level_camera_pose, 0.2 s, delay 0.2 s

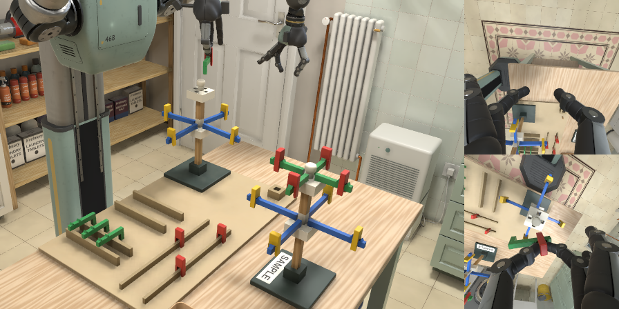R -43 381 1359, 5 100 7, 11 -8 99, 4, tips 0 -9 142, 23 77 145, 0 12 145, -23 78 146. L 218 500 1593, -1 100 0, 82 1 -57, 40, tips 0 30 145, 23 -101 130, 0 -28 147, -23 -100 131. Base. Camera 795, 3 46 89, 100 -6 0
R489595590505600507511492599004t500500500i500500500m500500500r500500500 L554625648499600500582501443040t500500500i500500500m500500500r500500500 B500500500

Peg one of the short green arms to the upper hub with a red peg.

R495605604508599511554487583000t500537472m500445447 Li500498499r500497497
